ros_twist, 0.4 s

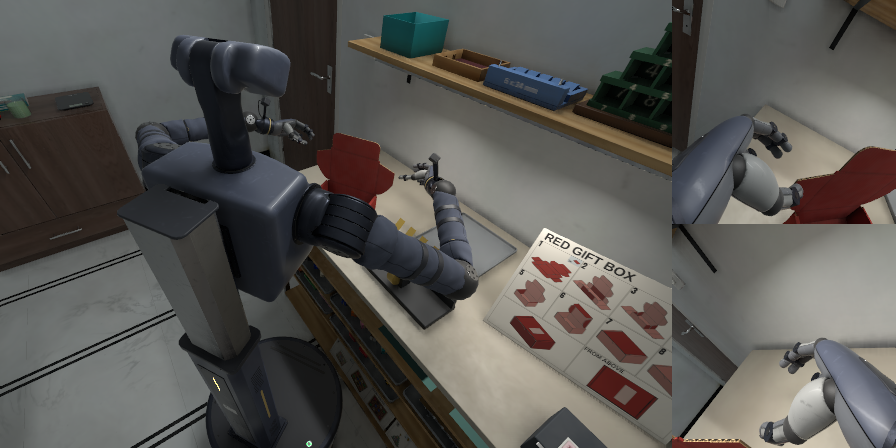R 662 -229 171, 32 86 -40, 94 -35 0, 72, tips 15 3 124, 23 90 125, 6 90 126, -10 40 66, -22 39 60. L 628 173 223, 6 -88 -47, -100 -6 0, 41, tips 15 -19 124, 24 -75 125, 6 -75 125, -10 -40 66, -22 -39 59. Base. Camera -355 -392 807, 68 30 -67, 42 -91 2

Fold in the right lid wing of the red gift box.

right_twist: {linear: {x: 0.000, y: 0.049, z: -0.016}, angular: {x: -0.01, y: 0.00, z: 0.00}}
right_gripper: {position: 0.044}
right_thumb: {thumb_x: 0.001, thumb_y: 0.017, thumb_z: -0.001}
right_index: {index_x: 0.000, index_y: -0.013, index_z: 0.000}
right_middle: {middle_x: 0.000, middle_y: -0.013, middle_z: -0.001}
right_ring: {ring_x: 0.000, ring_y: 0.000, ring_z: -0.003}
right_little: {little_x: 0.001, little_y: 0.000, little_z: -0.003}
left_twist: {linear: {x: -0.005, y: -0.160, z: -0.015}, angular: {x: 0.26, y: 0.01, z: -0.22}}
left_gripper: {position: 0.028}
left_thumb: {thumb_x: 0.000, thumb_y: 0.000, thumb_z: 0.000}
left_index: {index_x: -0.001, index_y: 0.003, index_z: -0.001}
left_middle: {middle_x: 0.000, middle_y: 0.002, middle_z: -0.001}
left_ring: {ring_x: 0.000, ring_y: 0.000, ring_z: 0.000}
left_little: {little_x: 0.000, little_y: 0.000, little_z: 0.000}
cmd_vel: {linear: {x: 0.000, y: 0.000}, angular: {z: 0.000}}
